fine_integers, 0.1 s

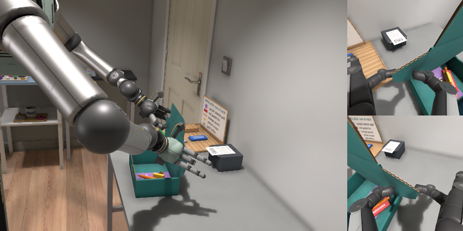R 571 -65 172, 72 40 -57, 49 -87 0, 39, tips 0 -30 129, 23 103 129, 0 26 131, -23 103 129. L 574 230 170, 71 -40 -58, -50 -87 -1, 28, tips 0 23 129, 23 -99 132, 0 -22 131, -23 -103 129. Base. Camera 252 -997 695, 25 90 -35, 97 -24 8
57094,-6486,17171,-25060,-6570,-13180,3887,0,-3023,12909,2303,10268,12911,0,2634,13063,-2303,10268,12911,57385,22977,17003,25122,-6749,13005,2783,0,2346,12883,2303,-9936,13210,0,-2206,13072,-2303,-10254,12929,0,0,0

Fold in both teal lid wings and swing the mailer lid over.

57109,-6239,17097,-25077,-6579,-13173,2298,0,-1923,12909,2303,10237,12940,0,2134,13063,-2303,10237,12940,57342,22732,16954,25131,-6748,12997,1159,0,1646,12483,2303,-9536,13509,0,-907,12372,-2303,-9554,13529,7,-15,-1
